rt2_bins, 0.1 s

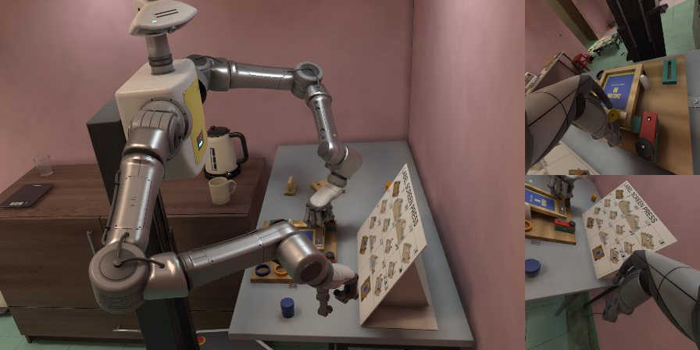R 465 -441 151, 0 0 -100, 74 67 0, 17, tips 16 27 122, 17 75 123, 7 47 80, -11 43 71. L 461 11 77, 0 1 -100, 83 56 1, 16, tips 16 -28 122, 18 -74 123, 7 -47 78, -11 -43 69. Base. Camera 399 -1259 922, -7 89 -45, 99 3 -11

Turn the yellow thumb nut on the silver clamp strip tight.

0 128 128 128 128 128 128 213 128 128 128 128 128 128 128 128 128 128 128 128 128 128 128 128 128 150 216 128 128 128 128 128 128 128 128 128 128 128 129 128 128 128
